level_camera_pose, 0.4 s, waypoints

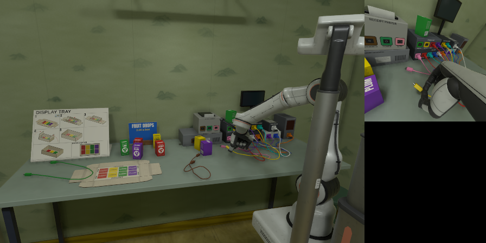R 312 540 1249, -24 95 19, 59 -1 81, 0, tips 27 56 155, 27 73 157, 9 64 89, -14 61 79, -31 59 72. Base. Camera 1391, 0 27 96, 100 -1 0
R578635562476595519559499581000t500500500i500500500m500500500r500500500l500500500 B500500500

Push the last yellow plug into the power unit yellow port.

R578636561475595518558500582000t500515492i503486492m500501497r500501498l500501498
